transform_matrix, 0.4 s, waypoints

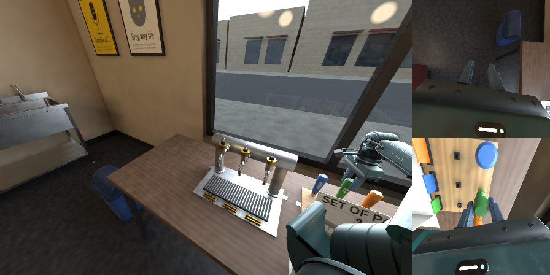R 161 -764 147, -1 0 -100, 75 -66 -1, 33. L 499 401 386, 51 19 -84, 33 -94 -1, 32. Base. Head -29 30. Camera 108 -45 607, 75 -42 -51, -49 -87 0
right matrix: 0.656 0.754 -0.007 0.161 0.754 -0.656 0.002 -0.764 -0.003 -0.007 -1.000 0.147; gripper: 0.033
left matrix: 0.792 0.334 0.512 0.499 0.277 -0.942 0.187 0.401 0.545 -0.006 -0.839 0.386; gripper: 0.032
base: 0.000 0.000 0.000
head: -0.515 0.531

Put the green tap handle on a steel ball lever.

right matrix: 0.612 0.790 0.009 0.298 0.790 -0.612 0.018 -0.766 0.020 -0.004 -1.000 0.234; gripper: 0.023
left matrix: 0.792 0.334 0.511 0.499 0.277 -0.942 0.187 0.401 0.544 -0.006 -0.839 0.386
